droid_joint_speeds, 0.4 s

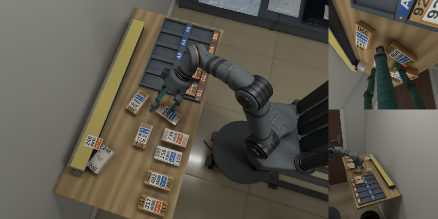R joints -51 89 23 88 13 80 -27, 574 0 20, 41 37 -83, -61 -56 -56, 80. Torso joints 606. Camera 516 374 1028, 3 -34 -94, -99 -10 0

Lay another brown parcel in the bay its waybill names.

[0.09, -0.48, 0.28, -0.45, -0.19, 0.37, -0.25, 0.38, 0.002]
